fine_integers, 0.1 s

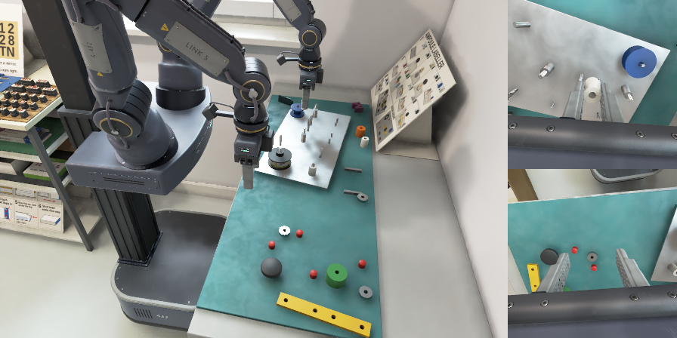R 361 -253 190, 0 0 -100, 4 100 0, 61. L 463 197 120, 0 0 -100, 0 100 0, 20. Base. Camera 461 -833 714, -12 74 -66, 99 16 0
36103,-25305,19021,-678,-31405,1,6058,46342,19733,12005,68,-31411,12,1991,0,0,0

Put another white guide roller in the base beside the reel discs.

36101,-25306,19022,-677,-31413,-3,6058,43178,14120,11546,-70,-31401,7,0,5,3,1
